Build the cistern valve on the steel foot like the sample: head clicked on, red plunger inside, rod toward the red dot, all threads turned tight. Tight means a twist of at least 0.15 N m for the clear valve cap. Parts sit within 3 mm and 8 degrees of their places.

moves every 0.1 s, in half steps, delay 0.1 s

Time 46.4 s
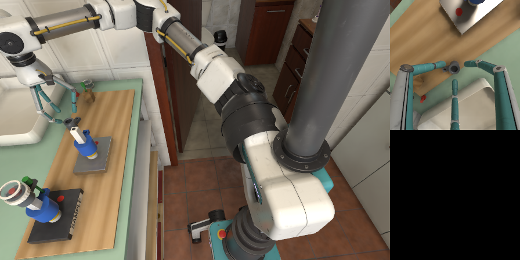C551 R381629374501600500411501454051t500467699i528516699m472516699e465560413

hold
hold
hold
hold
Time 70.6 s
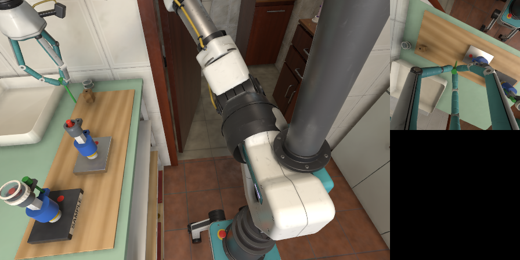C551 R406587362495599511503511401009t500488698i508505698m491505698e481533408

R530504432
R518508464498498499500
hold
hold
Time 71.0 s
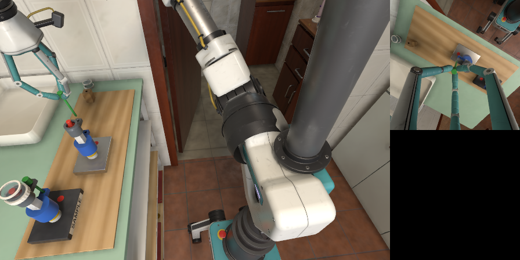C551 R412586349495599512509512401009t500488698i508505698m491505698e480529403

R503498499
Rt500509497m515492494
hold
R502502501496500500500
R502506501493500502500e499522521
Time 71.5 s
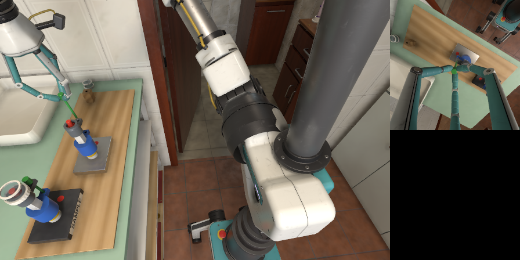C551 R412587349496599511509511401009t500488698i508505698m491505698e480529404

R502512501
R502514501
R503520499
R503528497
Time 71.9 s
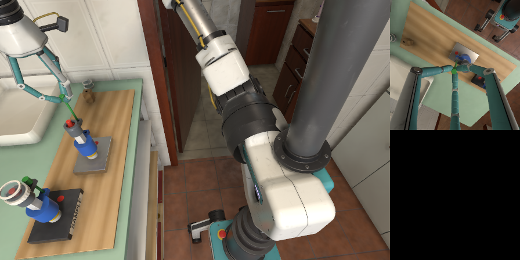C551 R411589349495600508509508401009t500488698i508505698m491505698e480531406

R501542496
R501552498
R501552498
R501544498
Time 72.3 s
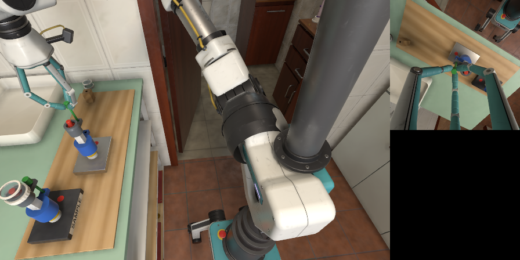C551 R411596349495600508509508401009t500488698i508505698m491505698e479534408

R503534497
R503528497
R503530499
R503530499
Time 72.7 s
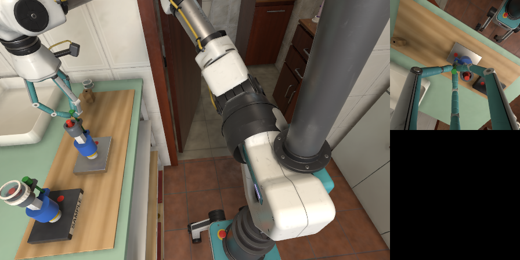C551 R411603349495600508509508401009t500488698i508505698m491505698e479536409

R503522499
hold
hold
hold
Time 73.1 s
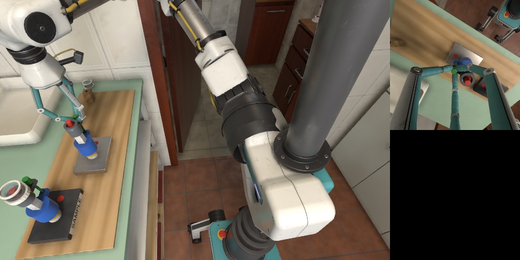C551 R411607349495600508509508401009t500488698i508505698m491505698e478537410

R501500496t500507498i489494495m511494495
Rt500502500i496498499m504498499
Rt500499500i501500500m499500500
Rt500499500i501501500m499501500
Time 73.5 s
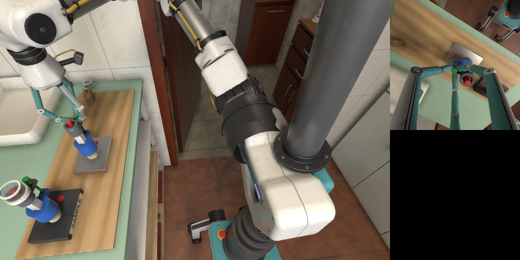C551 R411608349495600508509508401010t500487699i509505699m491505698e478537410

R503498499t500498500i501501500m499501500
R503494499m499501500
R503474499
R500452504t500499500i503502500m497502500e504498501
R492448522499502502500t500492500i510505500m491505500
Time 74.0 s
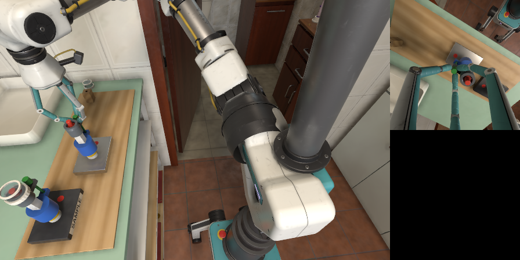C551 R411607349495600508509508401014t500484699i510506699m489507698e478537410

R482462547500504500500t500486501i514508501m487507501
R467488582500514500500t500483501i515509501m485508501
R455510609500524500500t500490501
R448528626501536503500t500495500i506503500m494503500
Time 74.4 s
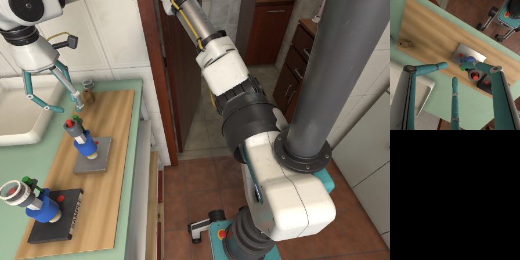C551 R408600356495600507506508400044t500470700i524514699m476514699e480538411

R447540630501546503500e504550536
R448546628503552503500
R448548626503554503500
R448550626502556505500
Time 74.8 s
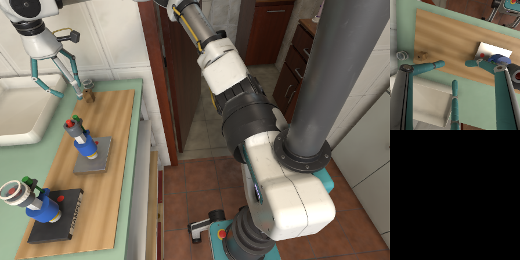C551 R398607378496600508481507402056t500466700i530517700m470517699e481545417

R451552625502556505500
R451554625502556505500
R450556622502556505500
R450556622504554506500
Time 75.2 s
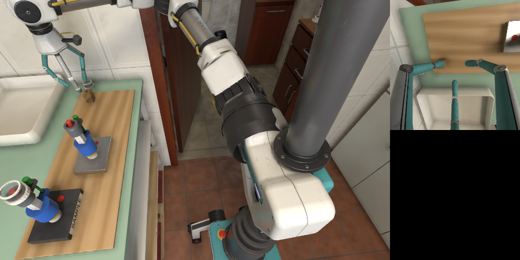C551 R389616401498600510449507414056t500465700i530517700m470517699e480550419

R450558622504552506500
R450562622504546506500
R451564618502536505500
R460558600503524503500
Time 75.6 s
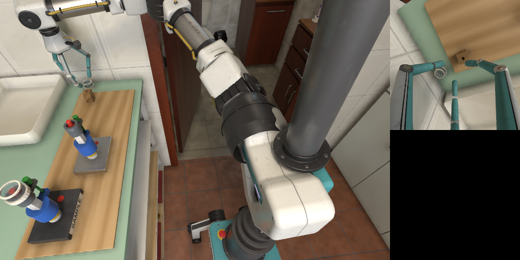C551 R380627422499599511425507434056t500465700i530517700m470517699e474554417

R471548577503512503500
R484528543
hold
hold
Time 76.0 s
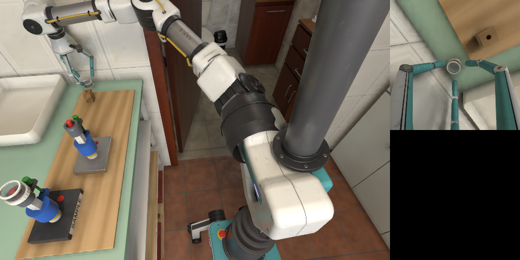C551 R374637438499599512418506443056t500465700i530517700m470517699e467559414

hold
hold
hold
hold
R506494496
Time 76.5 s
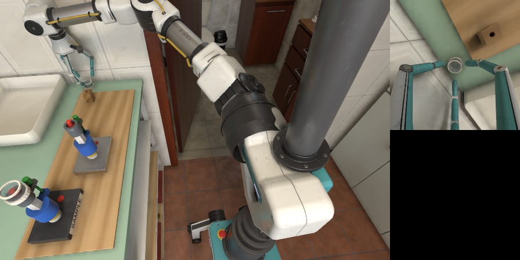C551 R373637438498599513418506443056t500465700i530517700m470517699e467559414

hold
hold
hold
hold
R503508503
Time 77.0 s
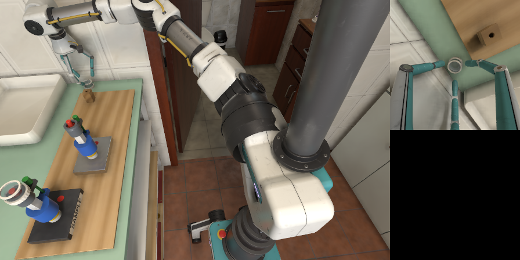C551 R373637438498599513418506443056t500465700i530517700m470517699e467559414

R502518507t500502500i498499500m502499500
R502530507t500506499i493496499m507497499
R503534503t500502500i498499500m502499500
R504530500t500503499i496498499m504498499
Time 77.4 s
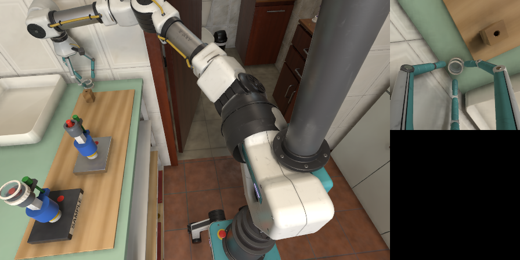C551 R373640439499599513418506443047t500469699i526515699m474515699e466560414

R505524498t500510498i488493497m512493497
R505514498t500503500i496498500m503498500
Rt500497501i504502501m496502501
Ri506504502m495504502
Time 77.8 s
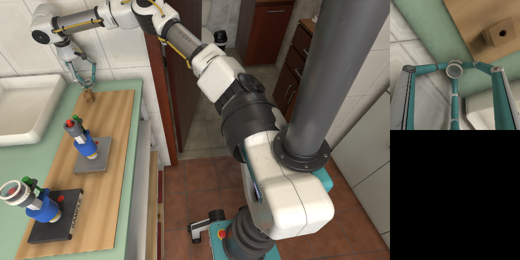C551 R373644439498599513418506443039t500473699i522512698m478512698e466562415

R503500499t500501501i499500501m501500501
Rt500504500
Rt500505500i495497500m504497500
R503496497t500505500i496498500m504497500
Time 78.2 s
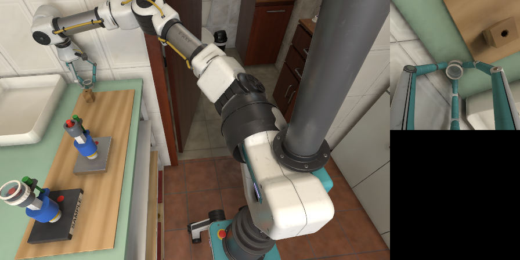C551 R373645439499599513418506443039t500474699i522513700m478513700e466562415

Rt500509498i489494497m511494497
Rt500517495i478487492m521488492
Rt500523492i471482488m529483488
Rt500520493i473483488m527484489
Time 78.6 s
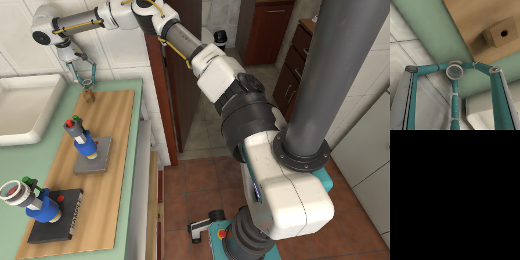C551 R373645439498599513418506443034t500477699i520512699m480512699e466562415

Rt500520493i473483488
Ri472482487m528484488
Rt500520493
hold
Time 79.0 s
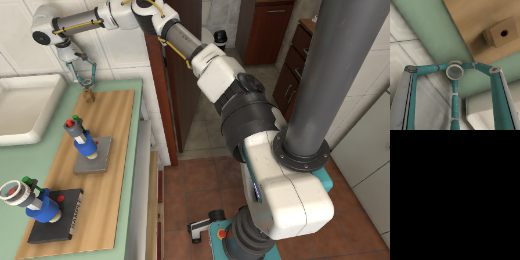C551 R373645439498599513418506443033t500477698i520512699m480512699e466562415

R503492497
R503472497
R504450495
R501438479
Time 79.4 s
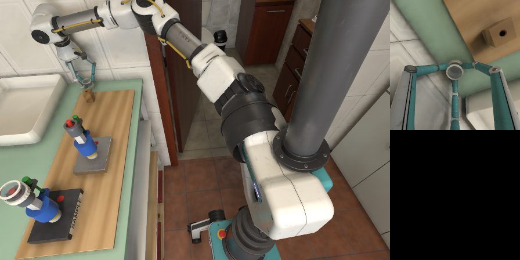C551 R373643439499599513418506443033t500477698i520512699m480512699e466562414

R497440456500494500500
R495440423499482497500e488480481
R494438397498468495500e489480479
R499434384496450494500
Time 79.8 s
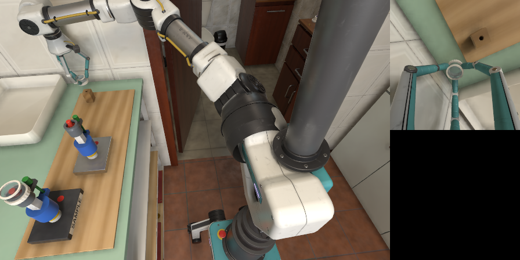C551 R372633431498599512422506438033t500477698i520512699m480512699e466558413

R504438386496436492500
R509442392495424492500
R513444398495418492500
R518448400494416493500
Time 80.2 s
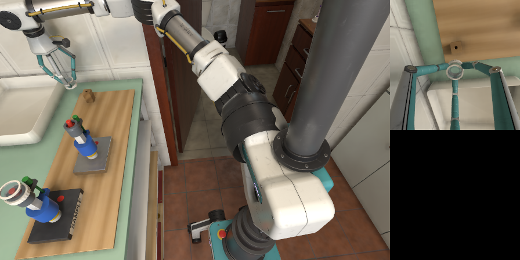C551 R372623412498600509451507413033t500477698i520512699m480512699e467553410

R521446403493414495500
R527448405493414495500
R529448406493414495500
R533450406495414496500
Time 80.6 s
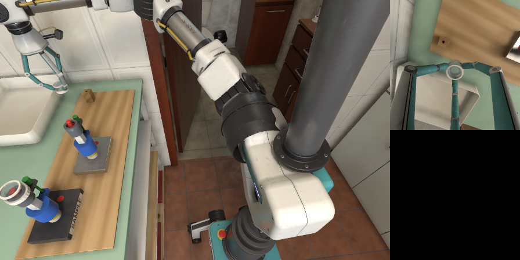C551 R375614395498600505501505400033t500477698i520512699m480512699e468549410

R537452407494414498500
R541452409494414498500
R545452410494414500500t500520494i472482487m529485488e504496501
R548454411494414500500e506496502
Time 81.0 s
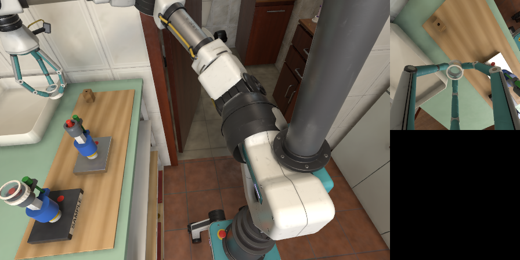C551 R382606379497600501551502414033t500477698i520512699m480512699e470546409

R550454412493414502500e503500503
R556456414495414502500
R562458414495416502500
R569460413495420502500
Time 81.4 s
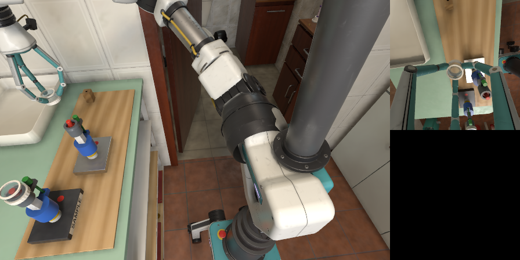C551 R390599363497600496587501451033t500477698i520512699m480512699e471545410

R579460410495426502500
R587466411497438503500
R589476416497454503500
R576494435497472501500
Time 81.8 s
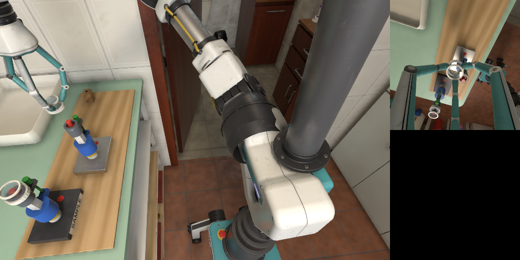C551 R403593348497600493600502491033t500477698i520512699m480512699e474542410

R556508455497486501500
R530514477
R514508490
hold
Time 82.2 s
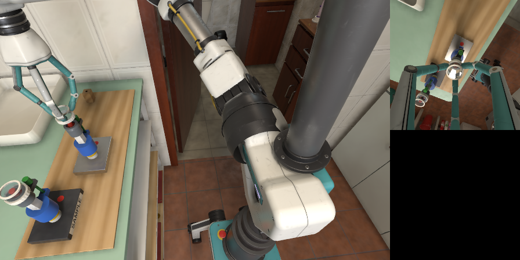C551 R412594341497600492600503500033t500477698i520512699m480512699e476542411

hold
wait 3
R501498498
hold
hold
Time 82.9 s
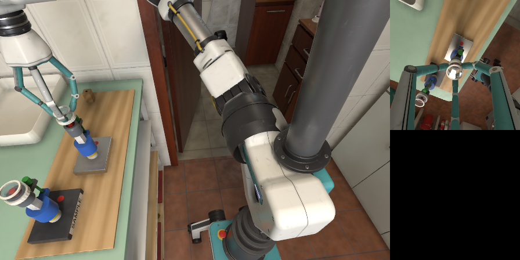C551 R412594341497600491600503500033t500477698i520512699m480512699e476542411

Ri470482487
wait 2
R503506499
R501514498
R501522498e493520508
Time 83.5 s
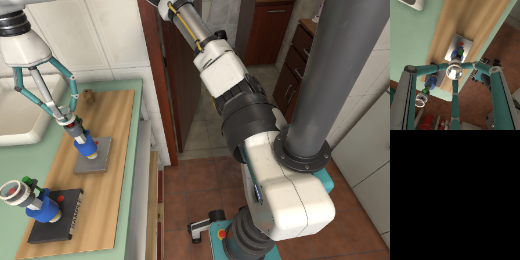C551 R412595341497600492600503500033t500477698i520512699m480512699e476542412

R503524497
R503522497
R503518499
R503514499
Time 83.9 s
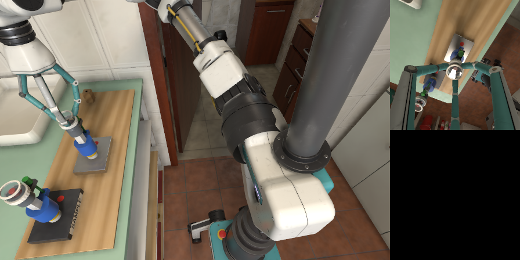C551 R412599341497600492600503500033t500477698i520512699m480512699e475544413

R503512499
hold
hold
hold
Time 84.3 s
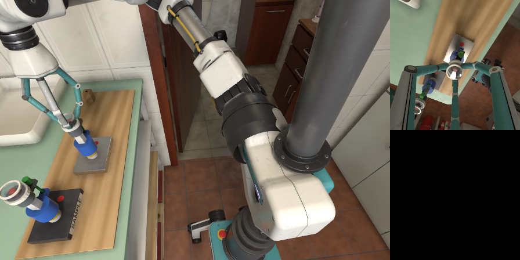C551 R412601341497600491600503500033t500477698i520512699m480512699e475545413

R503504497501532498500
R503504497501566498500
R505502498500600500500
R505502498500618500500e515482499
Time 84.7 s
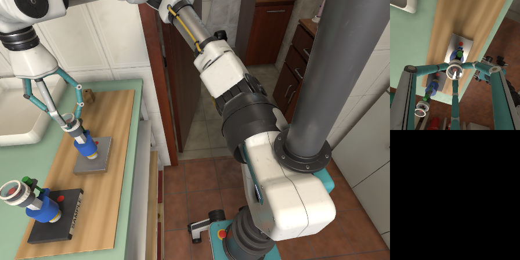C551 R412601341496600492599502485033t500477698i520512699m481512699e476544413

R505502498500628500500t500519495i470483487m528483489
R505504498498632499500
R503504497500632500500e510470485
R503502497500632500500
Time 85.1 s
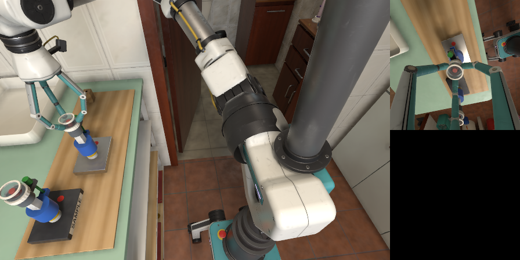C551 R412601340492600496564502423033t500477698i520512699m480512699e478539411

R503502499500632500500
R503502499500634500500
R503502499500634500500e504460465
R503502499500634500500
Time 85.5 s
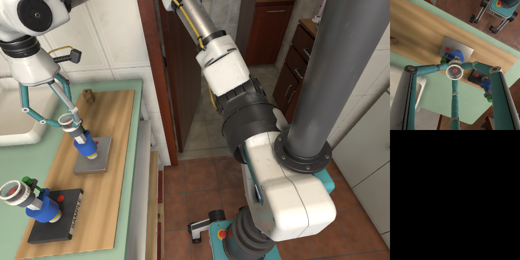C551 R412601340492600502491501400033t500477698i520512699m480512699e480532406

R503504499500632500500e491480473
R503502499500632500500e481498482
R503504499500632500500e478504485
R501504498500632500500e476512491
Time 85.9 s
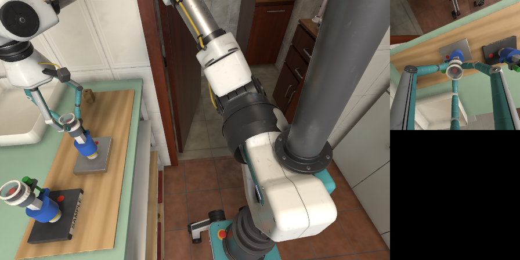C551 R412601340496600507423501436033t500477698i520512699m480512699e480527401

R503502499501634498500e480508490
R502502501501634498500e481512495
R502502501501632498500e487506495
R503504499502632501500e489510500
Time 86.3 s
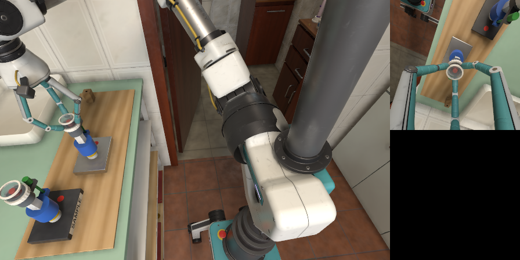C551 R412601340503600507400502509033t500477698i520512699m480512699e477528399

R503504499502632501500e495506502
R503502499500632500500e495512509
R502502501501632498500e501508509
R504502501500632500500e501514515
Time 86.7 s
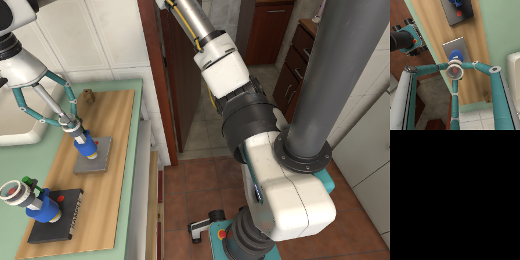C551 R412601340507600502443502582033t500477698i520512699m480512699e476529400

R504504501500622500500
R504502500500606500500i471482487m529485488e512498509
R504502500501570498500
R503502497501536498500
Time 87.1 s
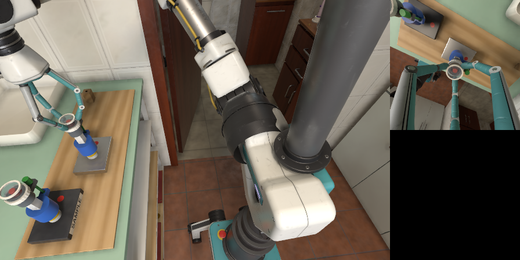C551 R412601340507600497503503600033t500477698i520511699m480512699e477529401

hold
hold
hold
Rt500515496i477487491m521487492
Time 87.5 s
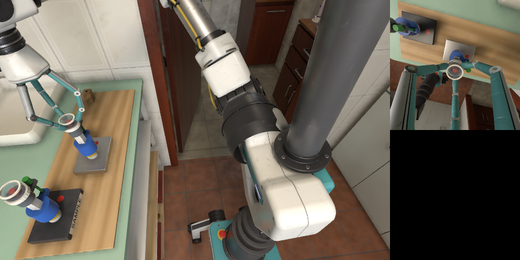C551 R412601340507600496518502598034t500477698i521511699m481512699e478528401

R503500497t500505499i492496498m507496498
Rt500499500i501500500m499500500
Rt500499500i501500500m499501500
Rt500498500i501500500m499501500
R503498499502496501500t500498500i502501500m499501500
R503498497501466503500t500494500i506503500m495503500
R503496497501432503500t500493500i507505500m493503500
R505496498500398504500t500495501i505503500e484528515
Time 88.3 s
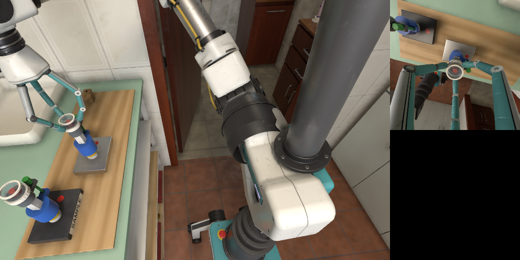C551 R412602340507600497513502599042t500472699i525514699m477515699e478528401

R505494498500378506500
R505494498499368508500e484540526
R505494498497364507500t500499500
R504496500496362505500
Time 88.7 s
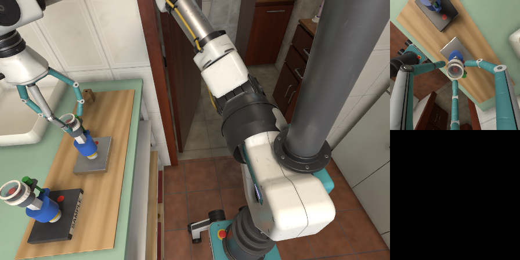C551 R412601340504600501449501586054t500467699i529517699m472517699e476532403

R504496500497362503500e488542526
R503496499497362501500i499500500
R501496498497362501500
R503498499500362500500e484536513
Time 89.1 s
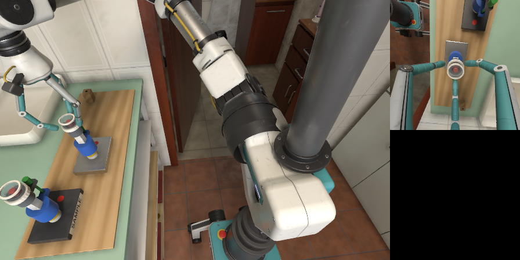C551 R412601340500600501402500520054t500466699i529517699m472517699e474539407

R503498499500362500500
R503498499501364498500
R503498497501364498500e481532506
R503498497501362498500
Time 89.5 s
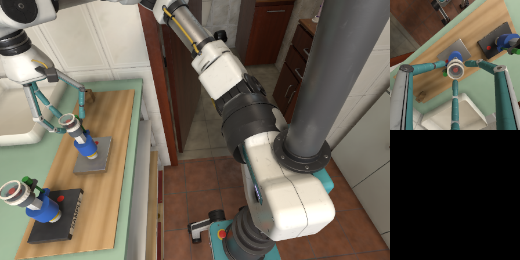C551 R412601341500600500419500442054t500466699i529517699m472517699e471543409

R503498499500362500500
R501498498500362500500
R503498497500362500500
R503498497500362500500
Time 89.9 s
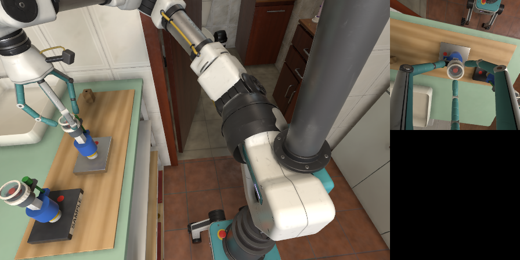C551 R412601341500600500498500400054t500466699i529517699m472517699e469548410

R503498497500362500500e499504502
R503498499500362500500
R503496497502362501500
R503496497502362501500e500500500
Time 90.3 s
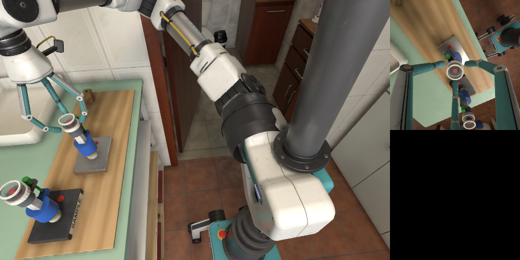C551 R412601340500600500572500431054t500466699i529517699m472517699e469549410

R501498498500362500500
R501496498500362500500
R503498499501364498500t500503500i498499500m501499500e501502503
R503498499500374500500i496498500m503498500
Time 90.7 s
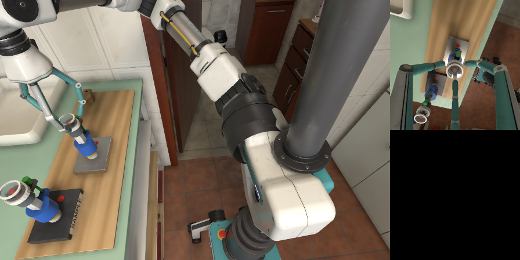C551 R412601340500600500600500496054t500466699i529517699m472517699e468549410

R503496497500392500500t500509498i489493497m511493498
R503498497500428500500t500504500i497498500m502498500
Rt500504501i497498501m502498501
R501498498500488500500t500502501i503502501m498502501
